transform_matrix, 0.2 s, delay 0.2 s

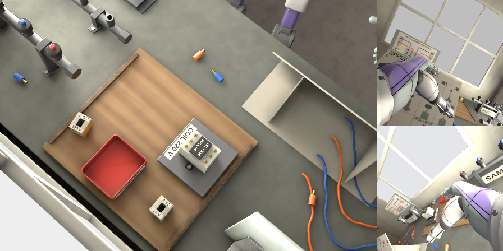R 462 -243 224, 32 93 -19, 94 -33 -4, 96, tips 15 -12 123, 21 106 124, 4 106 125, -13 107 122. L 379 301 273, 37 -88 -30, -89 -25 -37, 96, tips 15 12 123, 21 -106 124, 4 -106 125, -13 -107 122. Base. Camera 1028 114 1125, -29 -10 -95, -46 89 5
right matrix: 0.100 0.944 0.316 0.462 0.163 -0.329 0.930 -0.243 0.981 -0.042 -0.187 0.224; gripper: 0.096; thumb: 0.015 -0.012 0.123; index: 0.021 0.106 0.124; middle: 0.004 0.106 0.125; ring: -0.013 0.107 0.122
left matrix: -0.251 -0.892 0.375 0.379 -0.407 -0.254 -0.877 0.301 0.878 -0.373 -0.300 0.273; gripper: 0.096; thumb: 0.015 0.012 0.123; index: 0.021 -0.106 0.124; middle: 0.004 -0.106 0.125; ring: -0.013 -0.107 0.122
base: 0.000 0.000 0.000

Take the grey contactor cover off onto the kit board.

right matrix: 0.102 0.944 0.315 0.464 0.165 -0.328 0.930 -0.240 0.981 -0.043 -0.190 0.224
left matrix: -0.249 -0.893 0.374 0.381 -0.405 -0.254 -0.878 0.303 0.880 -0.371 -0.299 0.271
base: 0.041 0.045 0.055
